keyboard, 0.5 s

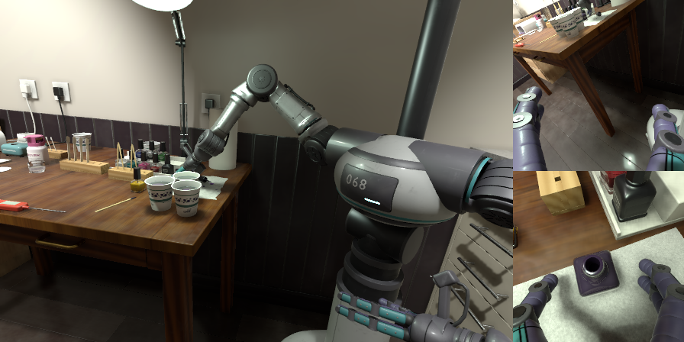R -229 271 757, -63 73 27, 39 0 92, 65, tips 0 -39 96, 8 37 97, -8 37 97. L 163 253 260, -56 28 78, 81 39 44, 83, tips 0 50 96, 8 -49 97, -8 -49 97. Camera 1047, 2 30 95, 100 -7 0

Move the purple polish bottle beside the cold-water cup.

R> a2 f2 x12 thumb 0 6 0 index 0 -6 0 middle 0 -6 0
